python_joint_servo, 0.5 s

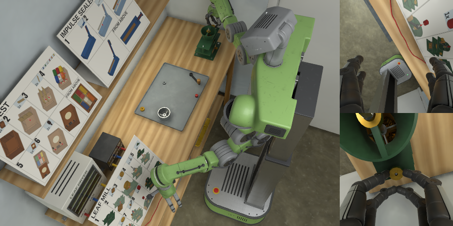R joints 53 39 33 30 134 128 100, 429 -667 129, 0 0 -100, 95 -33 0, 22, tips 17 -19 147, 18 19 146, -18 6 142, -18 -5 142. L joints 48 -37 89 65 108 162 -156, 310 450 148, 0 0 -100, 82 -58 0, 126, tips 18 74 147, 18 -74 147, -18 -74 147, -18 74 147. Torso joints 762. Base. Camera 40 807 1580, 25 -46 -85, -93 -36 -8
right.servo_j([0.933, 0.685, 0.576, 0.526, 2.345, 2.234, 1.743])
right.gripper.move(0.022)
right.move_thumb(0.017, -0.019, 0.147)
right.move_index(0.018, 0.019, 0.146)
right.move_middle(-0.018, 0.006, 0.142)
right.move_ring(-0.018, -0.005, 0.142)
left.servo_j([0.838, -0.644, 1.561, 1.134, 1.879, 2.829, -2.716])
left.gripper.move(0.126)
left.move_thumb(0.018, 0.074, 0.147)
left.move_index(0.018, -0.074, 0.147)
left.move_middle(-0.018, -0.074, 0.147)
left.move_ring(-0.018, 0.074, 0.147)
torso.move(0.762)
base.move(0.000, 0.000, 0.000)

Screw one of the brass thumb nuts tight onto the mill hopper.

right.servo_j([0.933, 0.686, 0.574, 0.528, 2.345, 2.235, 1.753])
right.gripper.move(0.033)
right.move_thumb(0.018, -0.025, 0.147)
right.move_index(0.018, 0.027, 0.147)
right.move_middle(-0.018, 0.016, 0.144)
right.move_ring(-0.018, -0.015, 0.144)
